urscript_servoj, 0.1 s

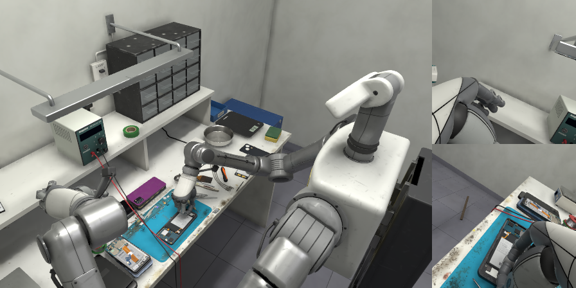R joints 35 14 -35 98 64 -88 -34, 537 31 11, -13 1 -99, -7 100 1, 0, tips 19 44 121, 21 56 123, 7 47 72, -11 44 64. L joints 12 63 28 114 -111 70 -111, 575 405 395, 52 -64 -57, -81 -59 -8, 104, tips 9 10 133, 25 -112 135, 7 -113 135, -11 -113 131. Torso joints 688. Camera -2 705 964, 44 -68 -59, -82 -57 5
servoj([0.6176, 0.2407, -0.6101, 1.7069, 1.1186, -1.5439, -0.5872]) # right
rq_move(255) # right
set_thumb([0.019, 0.044, 0.121]) # right
set_index([0.021, 0.056, 0.123]) # right
set_middle([0.007, 0.047, 0.072]) # right
set_ring([-0.011, 0.044, 0.064]) # right
servoj([0.2079, 1.0923, 0.4944, 1.9941, -1.9444, 1.2246, -1.9341]) # left
rq_move(0) # left
set_thumb([0.009, 0.010, 0.133]) # left
set_index([0.025, -0.112, 0.135]) # left
set_middle([0.007, -0.113, 0.135]) # left
set_ring([-0.011, -0.113, 0.131]) # left
set_torso([0.688])

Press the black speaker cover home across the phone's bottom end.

servoj([0.6274, 0.2483, -0.5994, 1.7402, 1.1304, -1.5656, -0.5580]) # right
rq_move(188) # right
set_thumb([0.014, 0.018, 0.127]) # right
set_index([0.017, 0.086, 0.129]) # right
set_middle([0.007, 0.047, 0.078]) # right
set_ring([-0.011, 0.043, 0.070]) # right
servoj([0.2072, 1.0938, 0.4977, 1.9969, -1.9428, 1.2264, -1.9322]) # left
